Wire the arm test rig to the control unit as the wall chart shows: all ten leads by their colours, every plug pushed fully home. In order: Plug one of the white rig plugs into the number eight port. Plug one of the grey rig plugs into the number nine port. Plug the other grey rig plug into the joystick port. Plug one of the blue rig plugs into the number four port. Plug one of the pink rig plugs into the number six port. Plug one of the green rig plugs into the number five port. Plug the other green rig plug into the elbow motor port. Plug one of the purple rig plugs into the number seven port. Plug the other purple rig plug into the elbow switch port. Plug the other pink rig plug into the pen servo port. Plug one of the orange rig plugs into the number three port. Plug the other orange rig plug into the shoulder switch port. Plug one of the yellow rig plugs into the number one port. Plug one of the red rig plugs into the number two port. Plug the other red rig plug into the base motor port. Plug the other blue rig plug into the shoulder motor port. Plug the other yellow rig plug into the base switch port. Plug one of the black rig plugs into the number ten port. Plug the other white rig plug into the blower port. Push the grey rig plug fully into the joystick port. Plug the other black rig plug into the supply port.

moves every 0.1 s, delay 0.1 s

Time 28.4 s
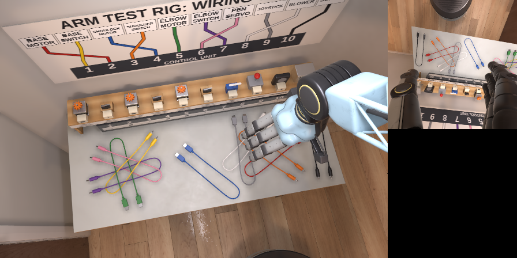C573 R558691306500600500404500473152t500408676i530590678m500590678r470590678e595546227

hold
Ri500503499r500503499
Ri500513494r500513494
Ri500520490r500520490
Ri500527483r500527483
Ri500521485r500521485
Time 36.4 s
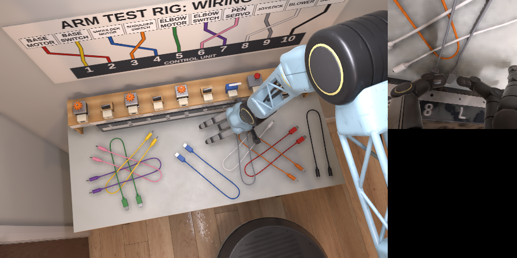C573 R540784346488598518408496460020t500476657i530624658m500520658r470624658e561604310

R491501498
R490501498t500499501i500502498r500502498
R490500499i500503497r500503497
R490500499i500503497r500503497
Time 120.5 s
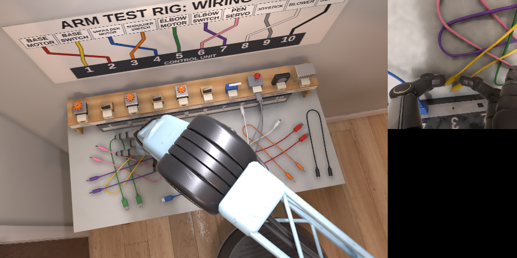C573 R463786326488598518401490490027t500474657i530624658m500524660r470625657e505616273

Rt500503501m500495500
R499503500m500495500
Rt500503502m500495500
Rm500495500
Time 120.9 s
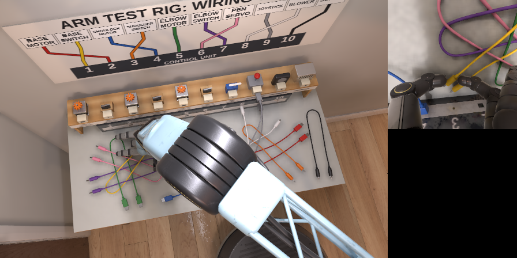C573 R463786326488598518401490490021t500476656i530624658m500520660r470625657e505616273

Rt500502502m500495500
Rt500503501m500495500
Rt500503501m500495500
Rt500499501m500499500
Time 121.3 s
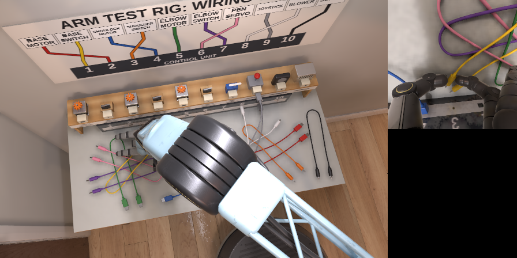C573 R463786326488598518401490490013t500479657i530624658m500515660r470625657e505616273

Rt500504499i500499501m500491495r500497503
Rt500509496i500496504m500483490r500493506
Rt500513494i500492507m500479486r500493506
Rt500513494i500491507m500481488r500492506
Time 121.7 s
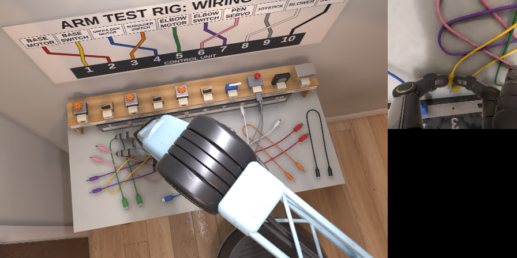C573 R463786326488598518401490490007t500481656i530622659m500510658r470622659e505617273

Ri500492506m500481489r500492506
R500500500t500513494i500492506r500492506
R500497500i500492506r500492505
R500491500t500514494i500492505m500480488r500492505
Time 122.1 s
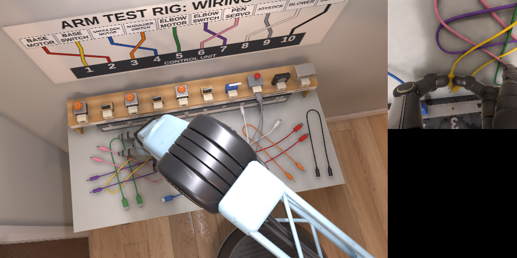C573 R462786326488598518401489490005t500482656i530615665m500509658r470612667e506616274

R501483500t500514493i500494504r500492505
R500484500t500513494i500497502m500481489r500492505
R500492500t500509496i500494504m500485493r500493504
Rt500506497i500495503m500490495
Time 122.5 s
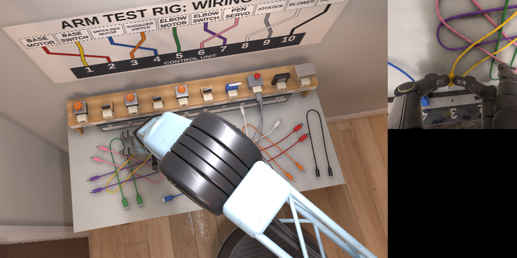C573 R462781326487598518401489490004t500482657i530608670m500510659r470602673e507612273

R500500500i500498501
Rm500489494
Ri500499500
R501498500
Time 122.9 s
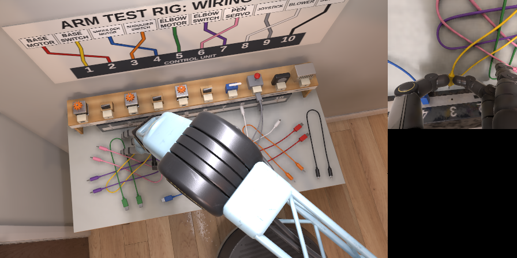C573 R462780326488598518401489490005t500482658i530604673m500510660r470598675e507611272

R505489499499500499500i500497501
R508478498499501499500i500496502
R510471499499502500500t500507496i500496502m500488493
R511470498499502499500i500496502m500489494
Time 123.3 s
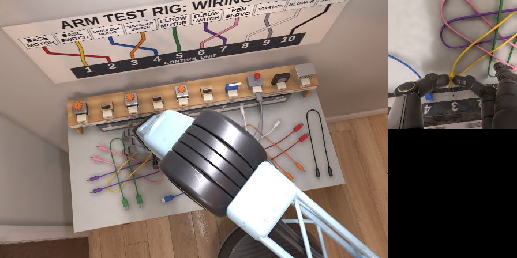C573 R464776326488598517401490491005t500482658i530600674m500510660r470598675e508607272

R511469499499502499500m500488493
R510469498499502499500i500498501
R511469498498502499500i500498501m500489494
R511470498498502499500t500508496m500487493e509475491
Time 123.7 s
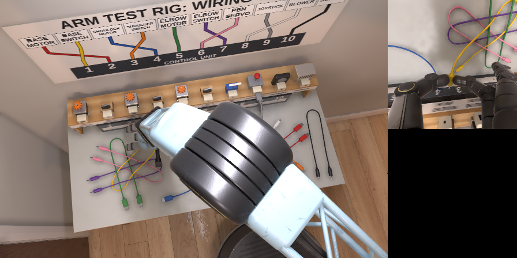C573 R469762325489598517401490494005t500482658i530597676m500510660r470598675e513594269

R511470499498503499500t500510495i500499500m500485491e509475489
R511470498t500511494m500483489e511476490
R510472499499502499500t500509495i500499500m500485491e511478491
R509477499i500498500m500486492r500499500
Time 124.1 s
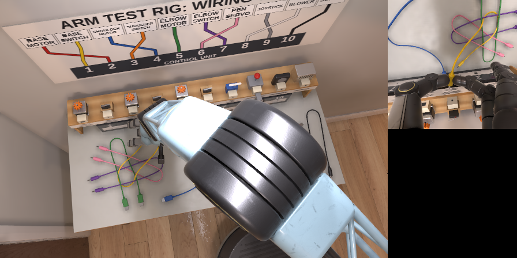C573 R474749324490598515400491498004t500482658i530595676m500510660r470598675e518583265

R504486499499501499500t500507496i500498501m500488493
Rt500506497m500489494r500499500
Ri500501500r500498501
Rr500497501
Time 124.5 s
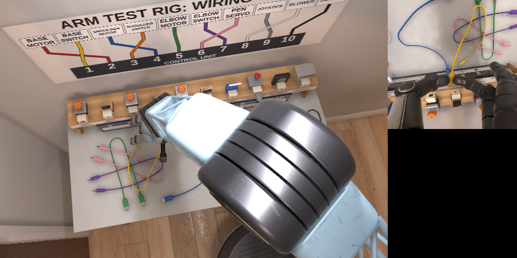C573 R476743323492599514400492499005t500482658i530593677m500510660r470597676e520578263

hold
R504500495500504500500
R509502488500509500500
R515503479500515500500t500508496m500488493r500501500
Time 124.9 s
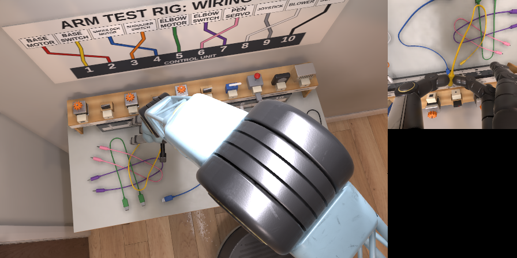C573 R477743323492599514400492502005t500482658i530594677m500510660r470594677e520578262

R520503471501521500500t500509495m500486492
R523504465501526500500t500511494m500483490
R525505461500528500500t500512493m500481488
R526507462500528499500t500513492m500479486
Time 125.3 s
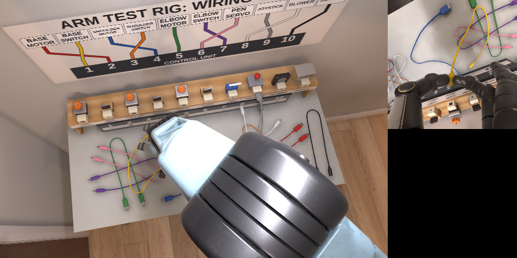C573 R485744311496599516406491532004t500482658i530594677m500510660r470595677e516575252

R526509463500527499500t500514492m500478486
R524512462500525499500
R524515462500523499500m500479486
R523518463500522499500
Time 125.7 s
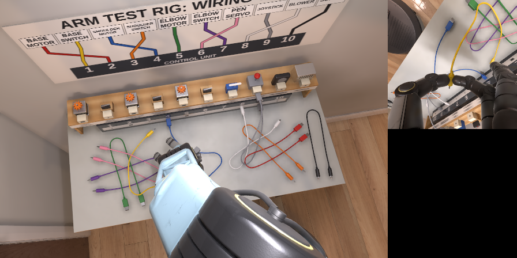C573 R496749294503599516426491567004t500482658i530594677m500510660r470595677e510574240

R523519464500522500500
R522520464500521500500
R522520465500521500500
R521522472500520500500
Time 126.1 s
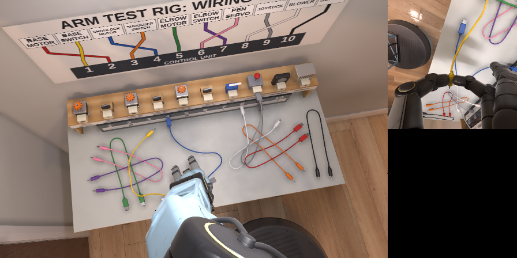C573 R506757278508599515453491588004t500482658i530594677m500510660r470595677e505578234

R519525482501519500500
R515526496503516501500
R510524506504512501500
R507521510504508501500
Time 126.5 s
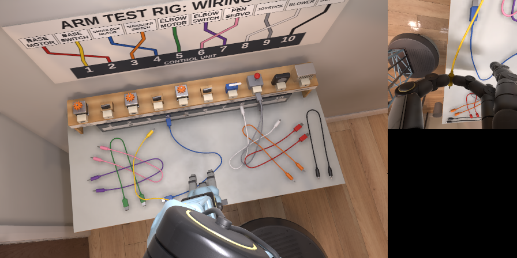C573 R514768270512598515480488597004t500482658i530594677m500510660r470595677e501586240

R505518510503507501500e501517525
R504512507502505500500
Rt500512493m500482489r500499500
Rt500510494i500499500m500484490
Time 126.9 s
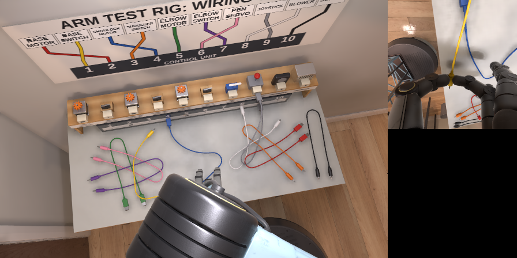C573 R516775274513597518491483598004t500482658i530594677m500510660r470595677e500594247

Rt500507496i500498500m500490494r500498501
R500500501500500501500i500499500r500499500
Ri500501500
Rr500501499
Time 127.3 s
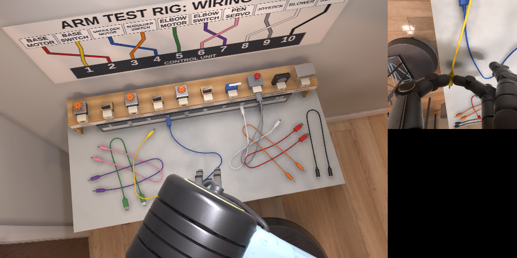C573 R516775274513597518491483598005t500482658i530592677m500510660r470593677e501594248

hold
R507500502
R517502506500499500500
R524503508
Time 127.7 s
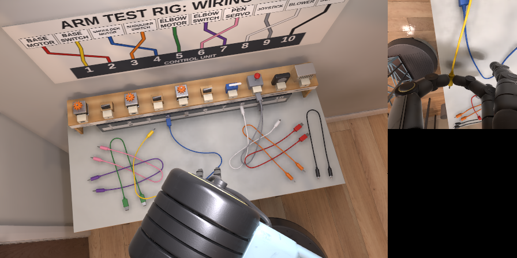C573 R517775274512597519491482598005t500482658i530594677m500510660r470594676e502593250

R527503509500498500500i500501499m500488494r500501500
R528503509t500509495m500486492
R528504509500499501500t500507496m500488494r500499500
R523508508t500509495m500486492r500499500
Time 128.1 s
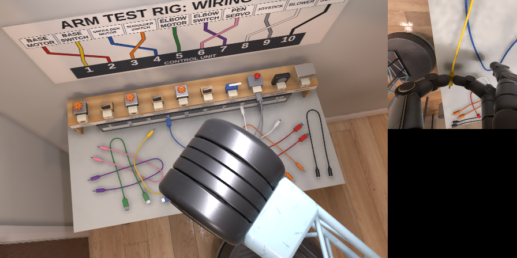C573 R528777278512597519489482598004t500482658i530594676m500510660r470595676e510595266

R516513506500499502500t500510494m500484490
R509516502500499502500t500509495i500499501m500486492
R504516501500500503500t500507496m500489494r500499501
R502511501501500502500t500503498i500499500m500494497
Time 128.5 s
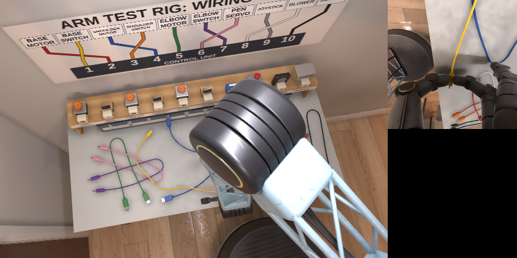C573 R536782281510598520488482598004t500482658i530594676m500510660r470594676e519600280

Rt500500499i500500499m500499500r500500499
R499499499t500499500i500501499m500501500r500500499
R500497499
R501493500t500499500r500501500
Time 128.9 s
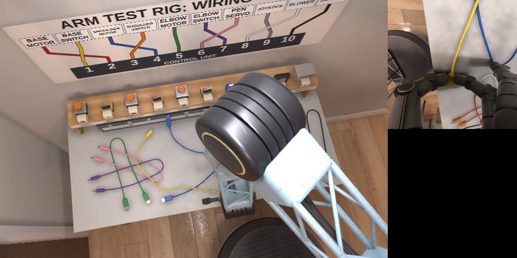C573 R536785281508598520488481597007t500481658i530594676m500511661r470593676e520604284

R500485500t500498500i500502499m500501499r500503499
R500480500t500494500i500506498m500506499r500506498
R500479500t500492500i500514493m500511500r500514493
R500479501t500491500i500521488m500512500r500517491
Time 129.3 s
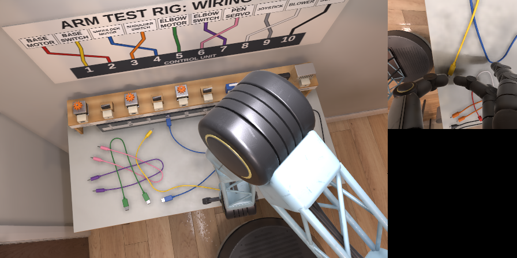C573 R536779281508598520488481597011t500479658i530597675m500513660r470596675e521598281

R500478500t500494500i500519488r500516490
R500479500t500498500i500514490r500514490
R501481500i500508493r500512491
R500478500t500501500i500505496
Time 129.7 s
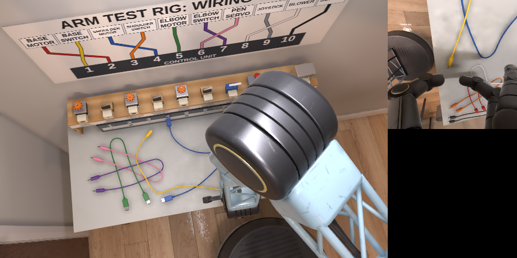C573 R536770281508598521488480597030t500471658i530619662m500525660r470616664e523587276

R499471501i500503497r500504496
R493467502500495499500
R482468505500488499500i500501499r500501499
R466477511500480499500
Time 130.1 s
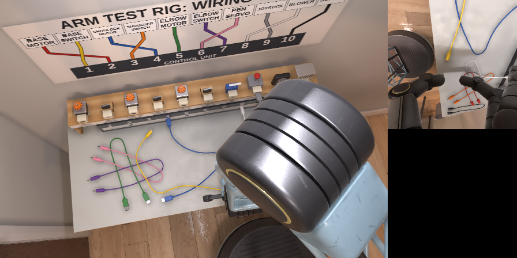C573 R535758281507598521485481597030t500472658i530624658m500525660r470623658e525575266

R453491515500472499500
R447499517500467498500
R444501519501466498500
R443500518501466499500
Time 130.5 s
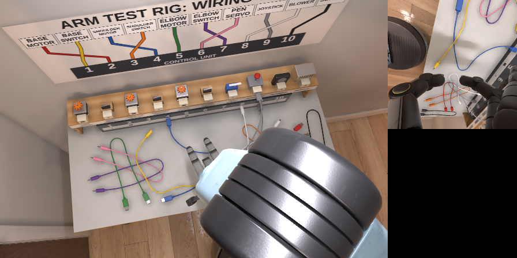C573 R516752287501598522448482584030t500472658i530625657m500525660r470624657e520571252

R443500518501466500500
R443500519501465500500
R443500519501465500500
R443500519501466501500
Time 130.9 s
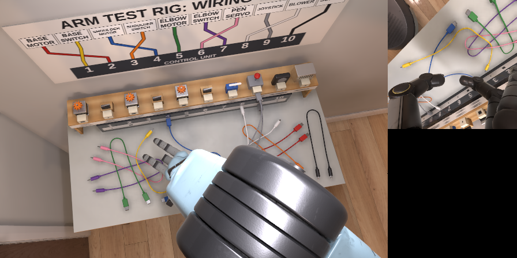C573 R490752295491597521413483545030t500472658i530625657m500525660r470624657e515575251

R443500519501466501500
R443500520501466501500
R442500519501466501500
R443500519500466502500
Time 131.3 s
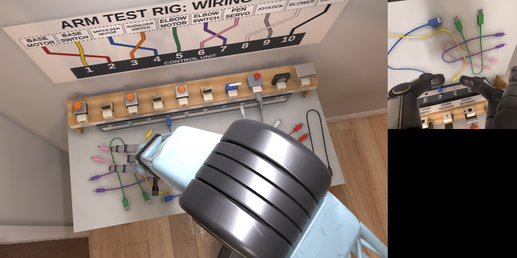C573 R465752303483597515402483495030t500472658i530625657m500525660r470624657e516581260

R443500520500466502500e511529541
R443500521500466502500e509534538
R443500519500466502500
R450505517500470503500
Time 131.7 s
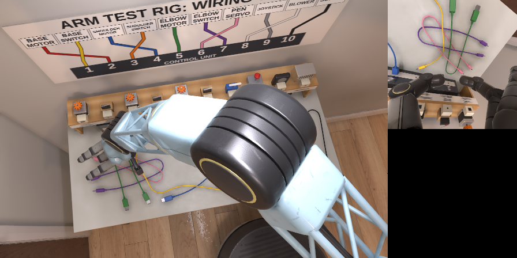C573 R440752311477597505418484445030t500472658i530625657m500525660r470624657e518594275

R460513515500476503500
R473522509500485502500
R487530504500493502500
R496534501
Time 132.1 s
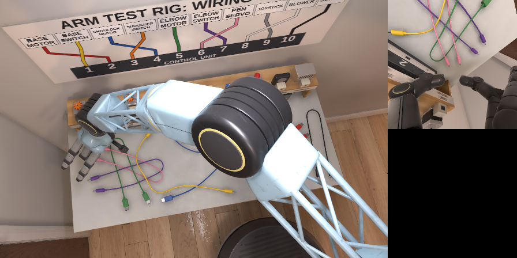C573 R422757318476597497444484419030t500472658i530625657m500525660r470624657e518613286

R500534501
R501532499
R501528499
R501519500
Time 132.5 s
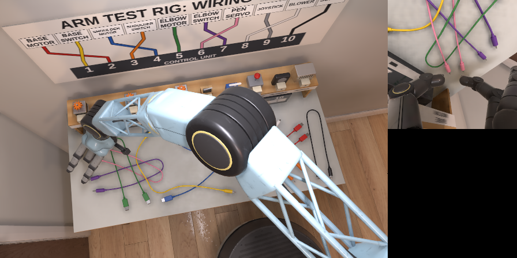C573 R421772318475597496445483418030t500472658i530625657m500525660r470624657e516626289

R501508500
hold
hold
R500501501
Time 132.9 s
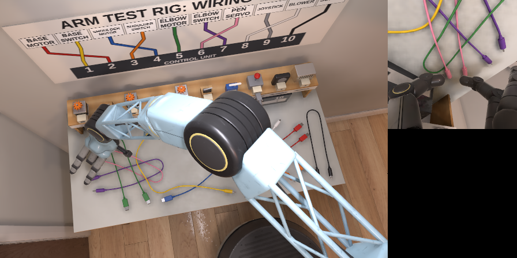C573 R421777318475597496445483418030t500472658i530625657m500525660r470624657e515630289

R499509504500501500500t500501500m500499500
R498516506500502500500t500504499i500497503m500494498r500497503
R499518505500502500500t500503500i500500501m500497500r500501500
R499515504t500502499i500499501m500496498r500499500
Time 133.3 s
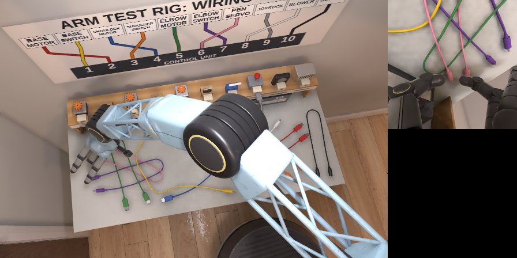C573 R420781319475597497444483419027t500473658i530625657m500524660r470624657e515634289

R500513502501501500500t500507497i500497503m500490495r500497502
R500510501t500501501i500501499m500500501r500501498
Rt500502500i500501499m500498500r500504497
R500505498t500505499i500497502m500493498r500502499
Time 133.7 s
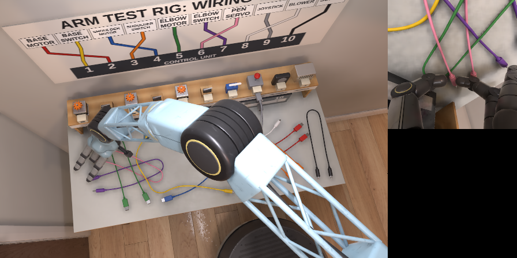C573 R420786321475597498442484420016t500478656i530622659m500516657r470618663e513638289

Rt500500502i500502498m500499502r500506495
Rt500498503m500498503
Rm500498503
Ri500501499m500496500
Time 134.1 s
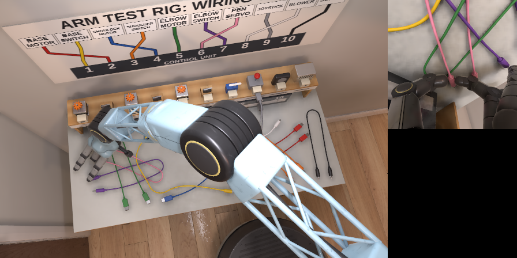C573 R420786321475597499442484420013t500479656i530624658m500515659r470622659e513638288

Rm500495500
Rt500498502m500495500
Rm500495500
Rt500503501i500499501m500495497r500500499
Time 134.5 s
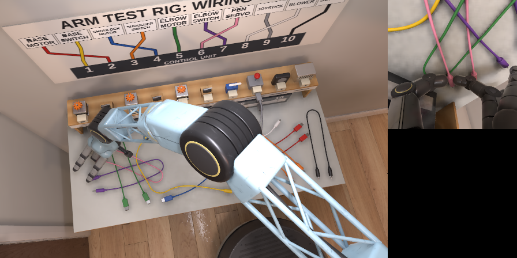C573 R420786321475597499442484420009t500478656i530624657m500510660r470623658e513638288

Rt500504501i500496504m500496497r500499501
Ri500494505m500495497r500498501
Rt500504500r500499501
R499504497t500505500i500496503m500493496r500498501
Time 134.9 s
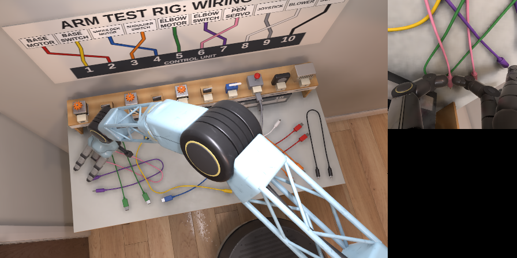C573 R420786321475597499442484420006t500479656i530621660m500509660r470621661e513638288

R499501497i500495504m500492496r500495504
R499497497t500506499i500494504m500491495
R499490497i500495504m500490494r500494504
R500483499t500507498i500496503m500489494
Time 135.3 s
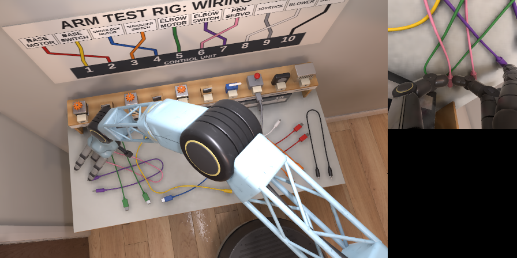C573 R420785321475597498443484420005t500480657i530615665m500509660r470617664e513638288

R500486501t500508497i500497502m500488493r500496503
Rr500496503
Rt500509496i500498501m500487492r500496503
Ri500497502m500486492
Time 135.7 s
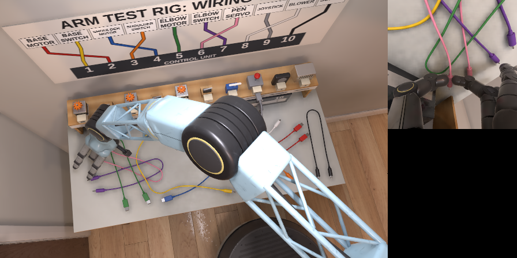C573 R420780320475597498443483420005t500481658i530610668m500509660r470611668e514634288

R501499499
Rt500510494i500496502m500484490r500498501
R502488500
R505472501500501500500t500511494i500497502m500483489r500497501
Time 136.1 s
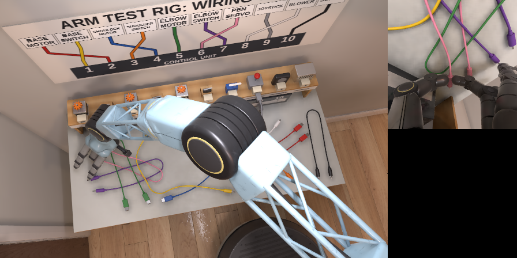C573 R420780320475597498443483420005t500481658i530607670m500509661r470608670e514634289

R515462502500503500500i500498501m500482488r500496502
R528464501499506500500t500512493i500497502r500496502
R538475502499508500500
R546488502500510499500i500497501m500480487r500497502
